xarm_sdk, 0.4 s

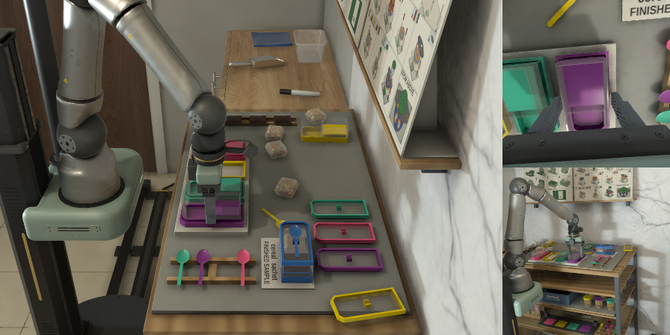R 362 -204 51, 0 0 -100, 0 -100 0, 74. Base. Camera 458 -1236 799, -1 85 -53, 100 1 0
arm.set_servo_cartesian([362.4, -204.2, 51.2, -179.9, -0.2, 0.1])
arm.set_gripper_position(569)
base.move(0.0, 0.0, 0.0)

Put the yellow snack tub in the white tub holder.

arm.set_servo_cartesian([363.5, -202.2, 76.6, -179.9, -0.2, 0.1])
arm.set_gripper_position(592)
